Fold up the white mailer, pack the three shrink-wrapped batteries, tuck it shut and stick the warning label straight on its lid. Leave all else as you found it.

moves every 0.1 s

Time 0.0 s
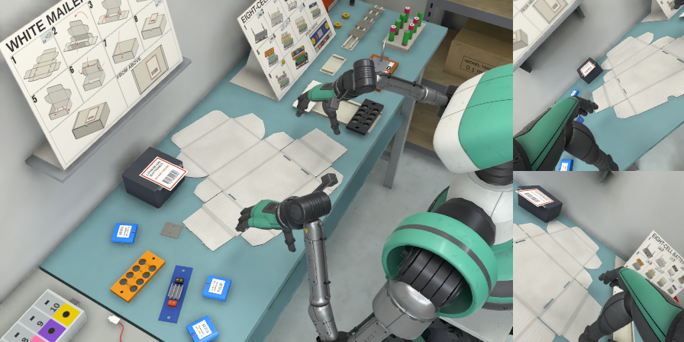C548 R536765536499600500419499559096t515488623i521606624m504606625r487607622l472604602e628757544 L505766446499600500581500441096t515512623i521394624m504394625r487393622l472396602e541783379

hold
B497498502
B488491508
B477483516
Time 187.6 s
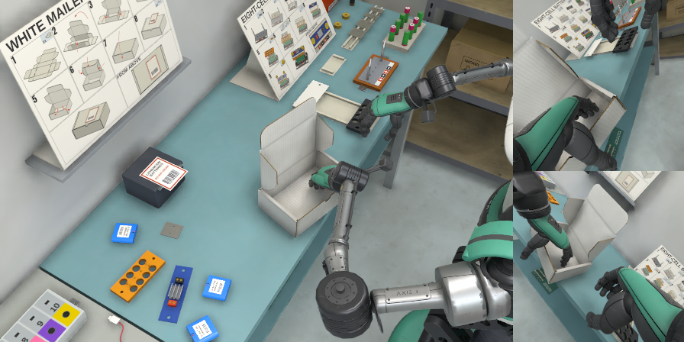C548 R574766528492600502403491522040t515519624i521576625m504573625r487573622l473575609e679735557 L546790493506600499540496408089t515506625i521401625m504402626r488401621l472401605e540737387

R495487517500507496500t500502499i500497499m500498499e489499502 L489500495498481502500m500499499
R495487517499507496500t500501500i500499500m499500500 L488501496497481502500
R496486518499507497500t500505500i500497500m500499500 L487500496497481502500
R496486517499507497500t501513498i500492499m500497500 L488499496498484501500
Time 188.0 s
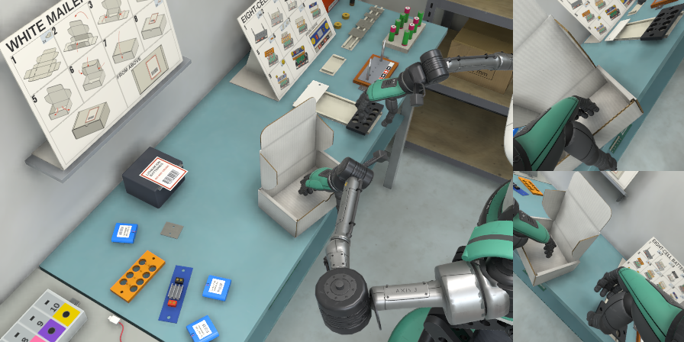C548 R572761535497600501405497532035t515522624i521572625m504572625r487573621l473575609e675734558 L541790491504600497564495423089t515506625i521401625m504401625r488401621l472401605e540738389

R496487516499507496500t500500501i500499500m500501500 L489500496498488501500e499497505
R497491510t500496500 L490504497498493501500
L492508498
R500500501 L497507499500500500500
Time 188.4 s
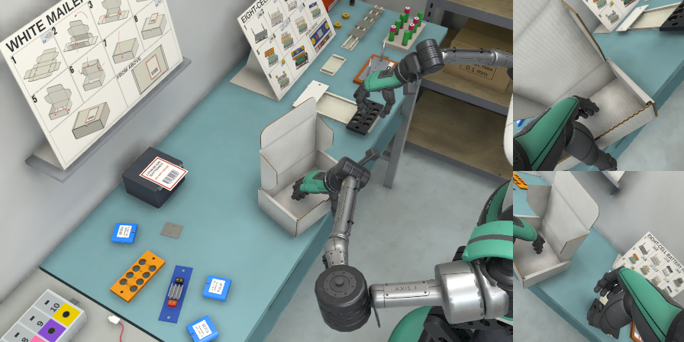C548 R571758539500600500407500536035t515522624i521572625m504573625r487573621l473575609e671734558 L537792491504600496570494429089t515506625i521401625m504401625r488401621l472401605e540738390

Rt500499500
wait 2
Lm501500501
hold
R500499499500501500500
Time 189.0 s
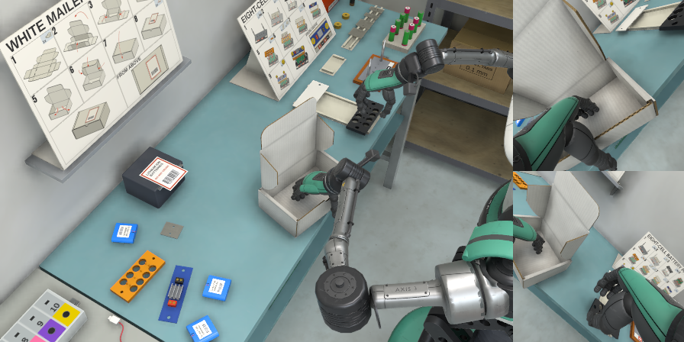C548 R571758539500600500407500536037t515521624i521572625m504573625r487573621l473575609e671734558 L537792490504600496570494429090t515506625i521401625m504401625r488401621l472401605e540738390

hold
hold
hold
L498501502
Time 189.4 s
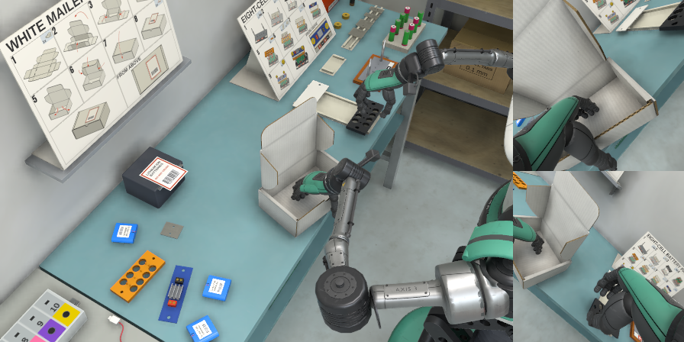C548 R571758539500600500407500537037t515521624i521572625m504573625r487573621l473575609e671734558 L537792491504600496570495429090t515506625i521401625m505401626r488401621l472401605e540738390

L496501505
L492501510m499499500
L487501515500498500500
L480501522500496500500m499497499
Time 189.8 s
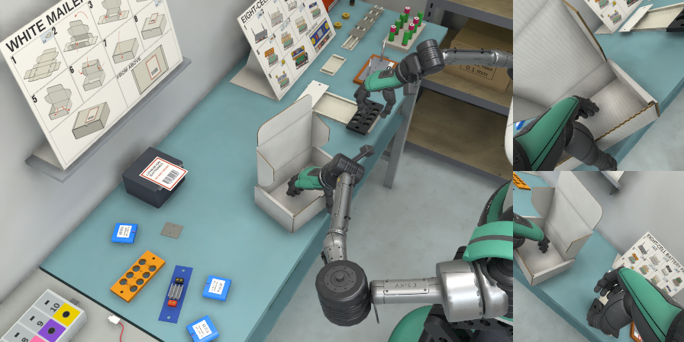C548 R571758538500600500407500537037t515521624i521572625m504573625r487573621l473575609e671734558 L533793495504600496571495430089t515506624i521401625m504402626r488401621l472401605e540738393

L473501528500493499500
L470500532500492499500
L471500531500491500500m500498500
L472500530500491501500t500499500
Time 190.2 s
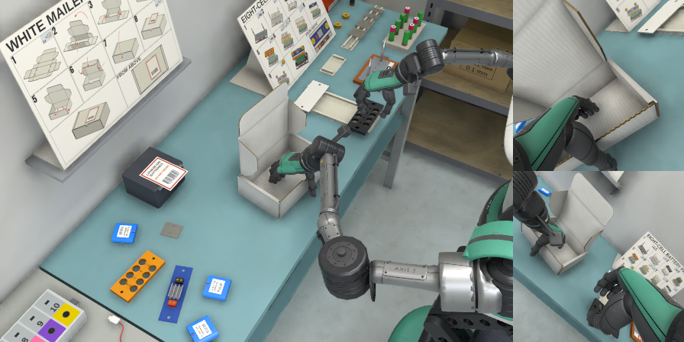C548 R571758539500600500407500537037t515521624i521572625m504573625r487573621l473575609e671734558 L521793508505600496579493439090t515506624i521401625m503400625r488401621l472401605e542739407

L473500530500491501500
L473500530500492501500m501499501
L473500530501491501500m501500501
L478500524501493501500
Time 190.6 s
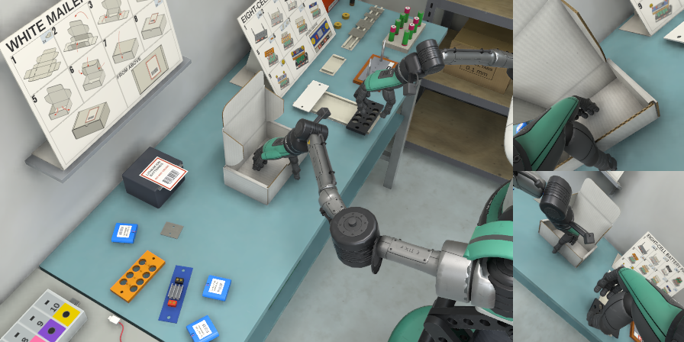C548 R571758538500600500407500537037t515521624i521572625m504573625r487573621l473575609e671734558 L511793521506600497586494449090t515505624i521401625m504400625r488401621l472401605e548738424

L488500512500496501500
hold
L499500499m500501500
hold
